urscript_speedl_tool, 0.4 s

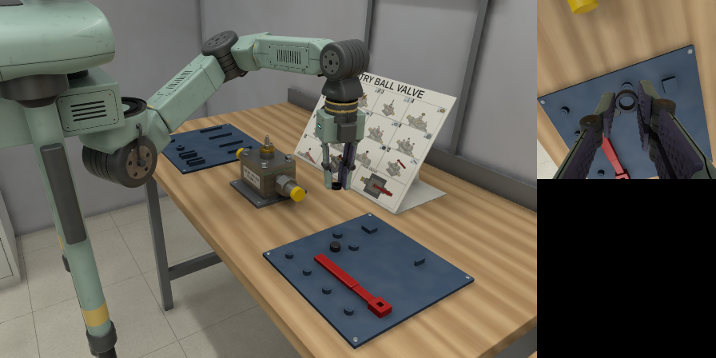R 141 406 790, 1 100 0, 98 -1 21, 22. Base. Camera 534, 0 46 89, 100 0 0

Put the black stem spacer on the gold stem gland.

speedl(in_tool([0.238, -0.103, -0.084, 0.00, 0.00, 0.00]), a=5)
rq_move(211)
set_base([0.000, 0.000, 0.000])
